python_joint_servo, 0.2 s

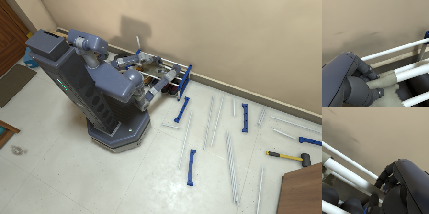R joints -12 11 28 82 22 -36 -30, 593 -254 251, 40 4 -91, 92 0 40, 2, tips 18 34 106, 18 58 107, 6 45 63, -10 43 56, -22 42 51. L joints -1 41 -55 59 18 -42 64, 588 -111 252, 1 -49 -87, -100 -2 0, 0, tips 15 -37 125, 21 -56 127, 4 -48 124, -12 -47 122, -27 -49 109. Torso joints 41. Base. Camera -406 -697 1586, 40 26 -88, 46 -89 -5
right.servo_j([-0.205, 0.197, 0.491, 1.438, 0.392, -0.628, -0.519])
right.gripper.move(0.002)
right.move_thumb(0.018, 0.034, 0.106)
right.move_index(0.018, 0.058, 0.107)
right.move_middle(0.006, 0.045, 0.063)
right.move_ring(-0.010, 0.043, 0.056)
right.move_little(-0.022, 0.042, 0.051)
left.servo_j([-0.015, 0.715, -0.956, 1.035, 0.309, -0.736, 1.114])
left.gripper.move(0.000)
left.move_thumb(0.015, -0.037, 0.125)
left.move_index(0.021, -0.056, 0.127)
left.move_middle(0.004, -0.048, 0.124)
left.move_ring(-0.012, -0.047, 0.122)
left.move_little(-0.027, -0.049, 0.109)
torso.move(0.041)
base.move(0.000, 0.000, 0.000)

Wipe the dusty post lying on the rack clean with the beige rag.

right.servo_j([-0.243, 0.187, 0.480, 1.445, 0.340, -0.607, -0.449])
right.gripper.move(0.000)
right.move_thumb(0.022, 0.052, 0.096)
right.move_index(0.023, 0.039, 0.096)
right.move_little(-0.021, 0.041, 0.051)
left.servo_j([-0.016, 0.715, -0.956, 1.036, 0.311, -0.734, 1.113])
left.move_thumb(0.016, -0.054, 0.119)
left.move_index(0.020, -0.043, 0.122)
left.move_middle(0.004, -0.046, 0.123)
left.move_ring(-0.012, -0.046, 0.122)
left.move_little(-0.028, -0.049, 0.109)
